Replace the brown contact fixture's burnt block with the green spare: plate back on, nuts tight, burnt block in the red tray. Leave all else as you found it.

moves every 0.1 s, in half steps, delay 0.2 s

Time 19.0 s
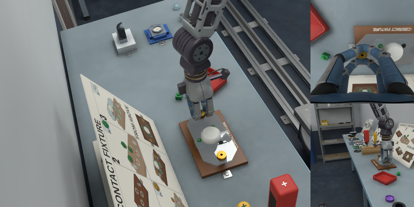C546 R499716445500600500540500408000t519498645i518505647m482503645r482496646e543572470

R500500500500380500500
R500500500500378500500
R500500500500386500500t500509496m500488494
R500500500500426500500t500504497i500488493m500493496r500510494
R500500500500470500500t500494500i500500497m500504500r500498498
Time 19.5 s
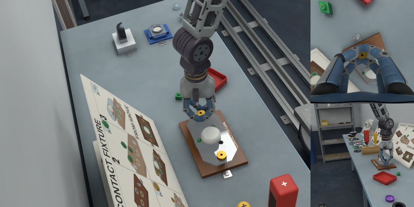C546 R499715445500600500600500496000t519498645i518505647m482503645r482496646e543572470

Rt499488501i500509499m500511502r500490500
Rt499488502i500511501m500512503r500489502
Rt500491501i500511501m500513502r500489502
Rt500497500i500506501m500507501r500495501
R500500500500508500500i500501500m500502500r500499500
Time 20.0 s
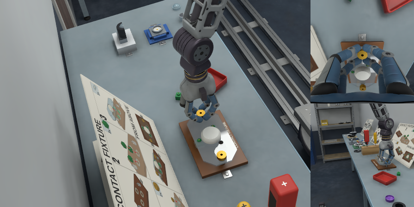C546 R499715445500600500596500529010t518486647i518513646m482512646r482487646e543572470

R500500500500550500500t500501500m500499500
R500500500500596500500
R500500500500618500500
R500500500500620500500
R500500500500622500500
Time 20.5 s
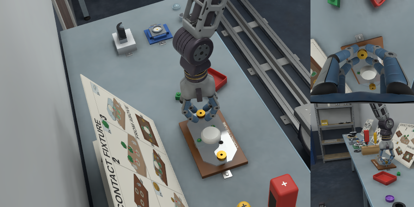C546 R499715445500600500600500493014t518485646i518515646m482516647r482485647e543572470

R498500501500622500500
R498500501500622500500
R500500500500622500500
R502500499500620500500
R500500500500620500500
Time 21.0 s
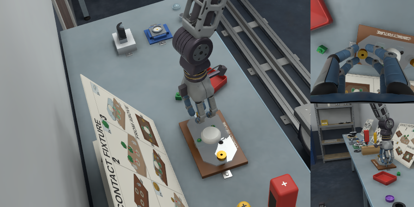C546 R499715445500600500537500407014t518485646i518515646m482515647r482485647e543572470

R500500500500622500500
R500500500500622500500
R500500500500622500500
R500500500500622500500
R500500500500622500500
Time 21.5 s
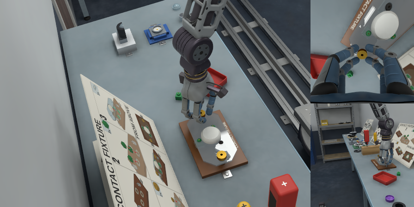C546 R499715445500600500433500426014t518485646i518515646m482515647r482485647e543572470

R500500500500620500500
R500500500500620500500
R500500500500622500500
R500500500500622500500
R500500500500622500500
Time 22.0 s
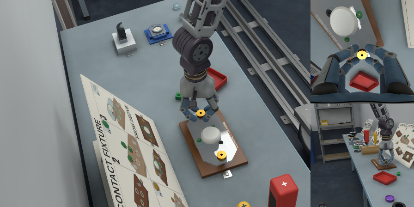C546 R499715445500600500404500528014t518485646i518515646m482515647r482485647e543572470

R500500500500622500500
R500498500500620500500t500501500i500499500m500498500r500502500
R500498500500620500500t500505500i500496500m500495500r500505500
R500500500502622499500i500496500r500505500
R500502500502622499500t500505500i500496500m500495500r500505500
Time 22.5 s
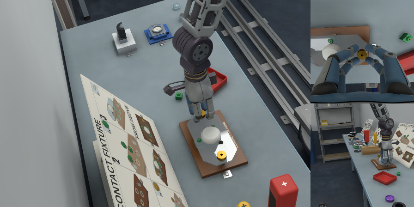C546 R499715445500600500484500599014t518485646i518515646m482515647r482485647e543572470

R500500500500614500500t500505500i500495500m500495500r500505500
R500500500500572500500t500505500m500495500r500505500
Rt500504500i500495500m500494500r500505500
Ri500495500m500500499
Rt500504498i500495498m500494497r500506497
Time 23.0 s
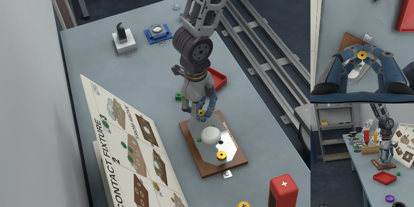C546 R499715445500600500574500567000t518494647i518509647m482508647r482493647e543572470

R500500500500492500500t500508497i500490496m500488495r500511495
R500500500500450500500i500490495r500511495
R500500500500406500500t500507497
R500500500500384500500t500507497i500489495m500489495r500511495
R500500500500380500500t500508496i500488494m500488494r500513494
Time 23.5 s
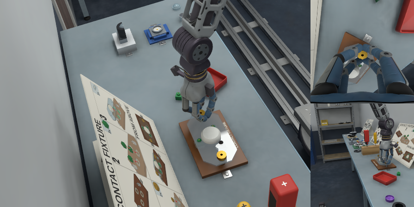C546 R499715445500600500555500583000t519496647i518507647m482506647r482494647e543572470

R498500501498378501500t500509496i500487494m500486494r500514494
R498500501498378501500t500509495i500486493m500486493r500515493
R498498501500378500500
R499500498500378500500
R499500498500380500500
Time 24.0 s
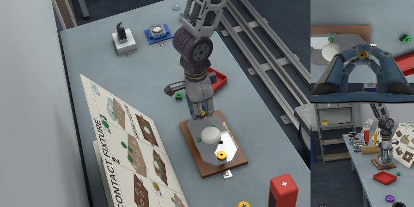C546 R499715445500600500460500592000t519496647i518507647m482505647r482494647e543572470

R500498500498380501500
R500498500498378501500
R497500500500378500500
R499500498500378500500
R500500500500378500500
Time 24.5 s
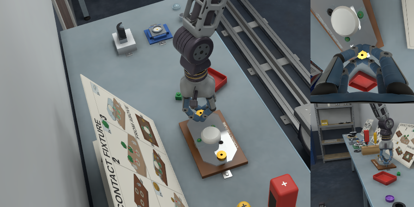C546 R499715445500600500400500504000t519496646i518507646m482505646r482494647e543571470

R500500500500380500500
R500500500500380500500
R500498500500378500500
R500498500500378500500
R500500500500378500500
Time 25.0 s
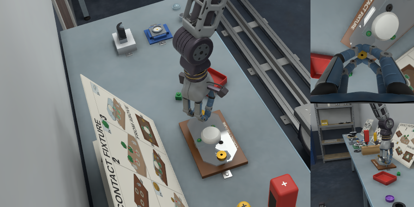C546 R499715445500600500453500412000t519496646i518507646m482505646r482494647e543572470

R500500500500378500500
R500500500500378500500
R500500500500380500500
R500500500500380500500
R498500501500378500500
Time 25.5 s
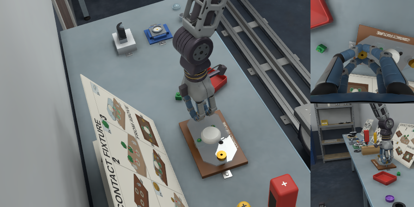C546 R499715445500600500559500419000t519496646i518507646m482505646r482494647e543572470

R498500501500378500500
R500500500500386500500
R500500500500426500500t499504498i500491496m500492496r500509495
R500500500500470500500t499496499i500501498m500502498r500499498
Rt500490501i500507500m500509500r500492500
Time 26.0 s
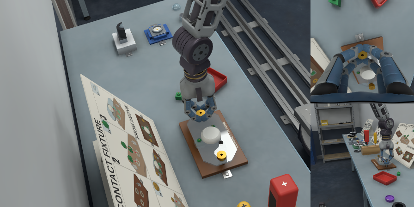C546 R499715445500600500597500523000t519496646i518507646m482505646r482494647e543572470

Ri500508500r500491500
Rt500493501i500507501m500508501
hold
R500500500500508500500m500501500
R500500500500550500500
